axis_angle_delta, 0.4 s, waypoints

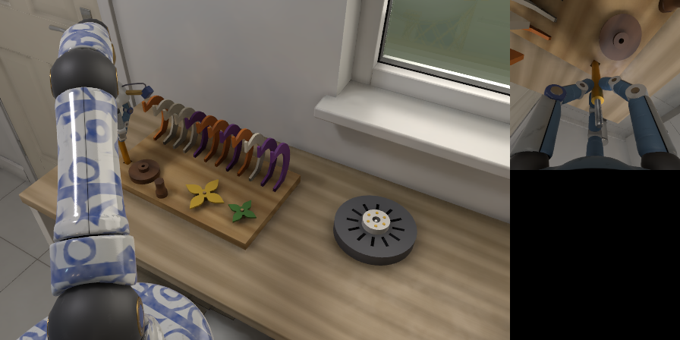R 501 432 118, 1 0 -100, -100 -1 -1, 10, tips 0 -10 146, 12 7 147, -13 7 147. Base. Camera -86 -327 816, 62 39 -68, 52 -85 -2

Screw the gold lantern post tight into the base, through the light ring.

position: 0.0 -0.2 8.9; rotation: 0.34 -0.22 -0.91 0.3; gripper: 0.0; thumb: 0.0 1.0 -0.5; index: -1.4 -0.9 -0.8; middle: 1.5 -0.8 -0.9
base: 0.0 0.0 0.0
